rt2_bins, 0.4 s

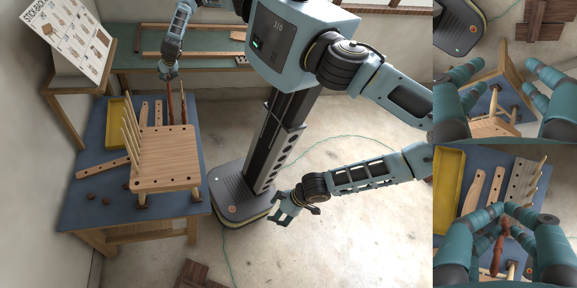R 350 -391 968, 0 -49 -87, -100 1 0, 0, tips 19 -7 130, 19 5 130, -19 13 131, -19 -11 132. L 198 380 864, 15 -15 -98, 71 71 0, 50, tips 19 33 131, 19 -33 131, -19 -33 131, -19 33 131. Base. Camera 580 531 1595, -33 -54 -77, -90 43 9

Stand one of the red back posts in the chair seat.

0 128 128 143 128 128 128 255 128 127 128 128 129 128 128 129 128 128 127 128 128 128 128 128 128 128 142 128 128 128 128 128 128 128 128 128 128 128 128 128 128 128
